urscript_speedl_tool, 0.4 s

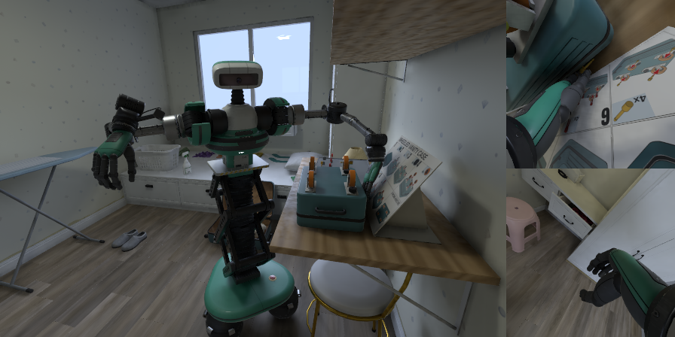R -362 219 622, 1 100 0, -19 0 -98, 42, tips 15 18 125, 21 75 125, 4 76 125, -12 76 122, -28 78 109. L 517 418 909, 58 75 -32, 80 -60 4, 30, tips 55 -104 74, 27 -143 97, 4 -154 102, -18 -145 97, -40 -123 85. Base. Camera 1336, -1 30 95, 100 4 0

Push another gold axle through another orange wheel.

speedl(in_tool([0.000, 0.000, 0.000, 0.00, 0.00, 0.00]), a=5) # right
rq_move(143) # right
set_thumb([0.000, 0.000, 0.000]) # right
set_index([0.000, 0.000, 0.000]) # right
set_middle([0.000, 0.000, 0.000]) # right
set_ring([0.000, 0.000, 0.000]) # right
set_little([0.000, 0.000, 0.000]) # right
speedl(in_tool([0.023, 0.006, -0.003, 0.00, 0.00, 0.00]), a=5) # left
rq_move(176) # left
set_thumb([0.000, 0.000, 0.000]) # left
set_index([0.000, 0.000, 0.000]) # left
set_middle([0.000, 0.000, 0.000]) # left
set_ring([0.000, 0.000, 0.000]) # left
set_little([0.000, 0.000, 0.000]) # left
set_base([0.000, 0.000, 0.000])
